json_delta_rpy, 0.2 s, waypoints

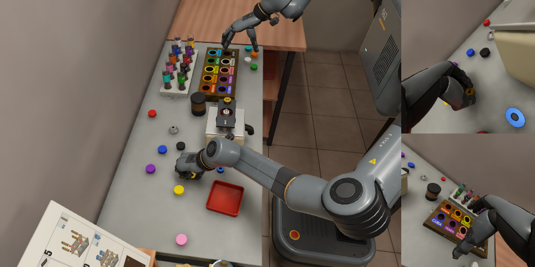R 489 -261 997, 1 0 -100, 100 -1 1, 96, tips 17 -13 122, 29 106 123, 6 107 125, -18 107 121. L 599 205 816, -1 0 -100, -98 21 1, 17, tips 17 -28 123, 25 -62 124, 6 -60 124, -14 -43 56. Base. Camera 472 717 1642, 12 -64 -76, -99 -16 -2

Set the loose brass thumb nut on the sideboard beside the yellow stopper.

{"right": {"position": {"x": 0.9, "y": 0.1, "z": -0.3}, "rotation": {"roll": 0.0, "pitch": 0.1, "yaw": 0.0}}, "left": {"position": {"x": -0.1, "y": -0.3, "z": -3.1}, "rotation": {"roll": 0.0, "pitch": 0.0, "yaw": 0.1}, "grip": 0.03, "thumb": {"thumb_x": 0.0, "thumb_y": -0.4, "thumb_z": 0.0}, "index": {"index_x": 0.0, "index_y": 0.1, "index_z": 0.1}, "ring": {"ring_x": 0.1, "ring_y": 0.0, "ring_z": -0.1}}}
